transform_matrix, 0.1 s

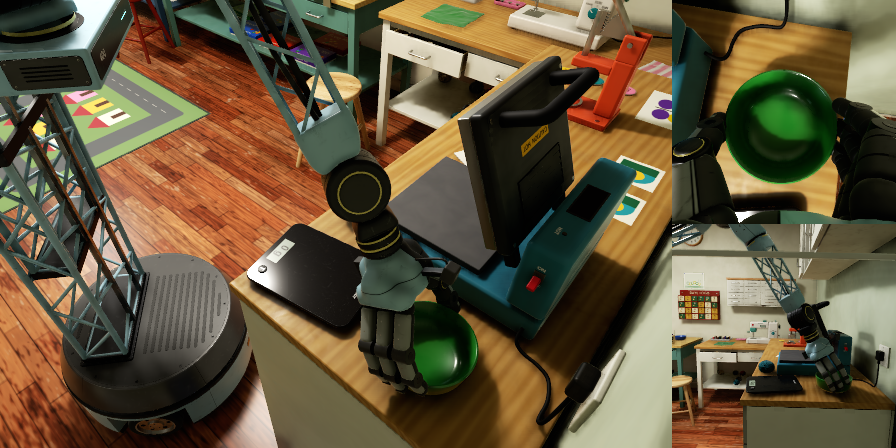R 683 -609 55, 35 -35 -87, -70 -71 1, 139, tips 0 -86 175, 30 71 178, 0 76 178, -30 70 178. Camera 504 -961 668, 9 71 -70, 99 -14 -1
matrix: 0.621 -0.702 0.349 0.683 -0.607 -0.712 -0.352 -0.609 0.496 0.007 -0.869 0.055; gripper: 0.139; thumb: 0.000 -0.086 0.175; index: 0.030 0.071 0.178; middle: 0.000 0.076 0.178; ring: -0.030 0.070 0.178

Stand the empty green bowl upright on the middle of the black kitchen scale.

matrix: 0.621 -0.702 0.350 0.678 -0.608 -0.713 -0.351 -0.602 0.495 0.005 -0.869 0.083; gripper: 0.124; thumb: 0.000 -0.069 0.179; index: 0.030 0.062 0.179; middle: 0.000 0.066 0.180; ring: -0.030 0.060 0.179
